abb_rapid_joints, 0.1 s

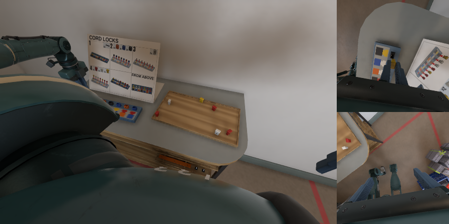R joints 98 50 -76 125 -74 103 -103, 343 -177 1032, 0 0 -100, 0 -100 0, 110. L joints 63 102 -84 67 104 -74 -102, 233 721 864, 0 -1 -100, 91 41 0, 13. Torso joints 355. Base. Head 40 48. Camera 90 50 1281, 52 43 -74, 64 -77 0
T_ROB_R: MoveAbsJ [98.3,50.4,-76.2,125.0,-73.7,103.2,-102.9], vmax, fine, tool0;
T_ROB_R: g_MoveTo 110.0;
T_ROB_L: MoveAbsJ [62.9,102.0,-83.6,67.4,103.7,-73.8,-101.8], vmax, fine, tool0;
T_ROB_L: g_MoveTo 12.9;
Set_torso [355.0];
Set_base [0.0,0.0,0.0];
Set_head [39.6,48.0];

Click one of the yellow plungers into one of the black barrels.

T_ROB_L: MoveAbsJ [62.3,101.2,-85.5,65.8,104.9,-71.7,-103.5], vmax, fine, tool0;
T_ROB_L: g_MoveTo 0.0;
